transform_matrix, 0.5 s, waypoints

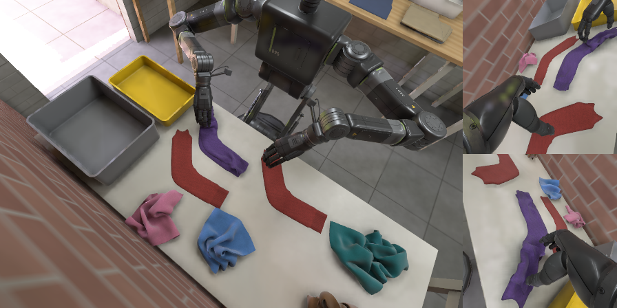R 388 -155 57, 1 1 -100, 78 63 1, 84, tips 15 1 125, 21 100 126, 4 100 125, -13 98 122, -27 95 107. L 426 210 183, 0 0 -100, -77 64 0, 89, tips 15 5 124, 21 -99 125, 3 -99 125, -12 -99 122, -27 -99 105. Base. Camera 828 231 892, -38 -20 -90, -59 80 7
right matrix: -0.631 0.776 0.008 0.388 0.776 0.631 0.008 -0.155 0.002 0.011 -1.000 0.057; gripper: 0.084; thumb: 0.015 0.001 0.125; index: 0.021 0.100 0.126; middle: 0.004 0.100 0.125; ring: -0.013 0.098 0.122; little: -0.027 0.095 0.107
left matrix: -0.642 -0.766 -0.001 0.426 -0.766 0.642 -0.002 0.210 0.002 -0.001 -1.000 0.183; gripper: 0.089; thumb: 0.015 0.005 0.124; index: 0.021 -0.099 0.125; middle: 0.003 -0.099 0.125; ring: -0.012 -0.099 0.122; little: -0.027 -0.099 0.105
base: 0.000 0.000 0.000

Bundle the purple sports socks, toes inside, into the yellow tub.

right matrix: -0.624 0.781 0.007 0.388 0.781 0.624 0.014 -0.155 0.007 0.014 -1.000 0.033; gripper: 0.074; thumb: 0.015 0.003 0.125; index: 0.021 0.096 0.126; middle: 0.004 0.095 0.125; ring: -0.013 0.097 0.122; little: -0.028 0.098 0.105
left matrix: -0.642 -0.766 -0.001 0.426 -0.766 0.642 -0.003 0.210 0.003 -0.001 -1.000 0.182; gripper: 0.088; middle: 0.004 -0.099 0.125; little: -0.027 -0.100 0.105
